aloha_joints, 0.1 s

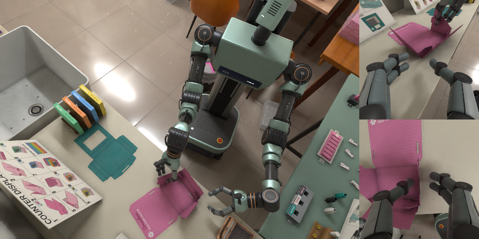R joints 54 -12 70 -8 -98 127, 724 -130 46, 44 5 -90, -46 -84 -27, 30, tips 0 -19 146, 12 28 147, -12 28 147. L joints 53 5 53 64 -81 13, 737 91 56, 34 -84 -42, -94 -30 -16, 40, tips 0 29 145, 12 -28 147, -12 -28 147. Torso joints 531. Base. Camera 950 -99 1039, -46 -8 -89, -39 91 12
[0.931, 0.094, 0.933, 1.113, -1.415, 0.227, 0.32, 0.000, 0.029, 0.145, 0.012, -0.028, 0.147, -0.012, -0.028, 0.147, 0.950, -0.211, 1.223, -0.135, -1.717, 2.214, 0.24, 0.000, -0.019, 0.146, 0.012, 0.028, 0.147, -0.012, 0.028, 0.147, 0.531, 0.000, 0.000, 0.000]

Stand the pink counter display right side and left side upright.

[0.932, 0.094, 0.933, 1.113, -1.415, 0.227, 0.31, 0.000, 0.029, 0.145, 0.012, -0.028, 0.147, -0.012, -0.027, 0.146, 0.950, -0.211, 1.223, -0.135, -1.717, 2.214, 0.17, 0.000, -0.014, 0.146, 0.012, 0.023, 0.147, -0.012, 0.023, 0.147, 0.531, 0.000, 0.000, 0.000]
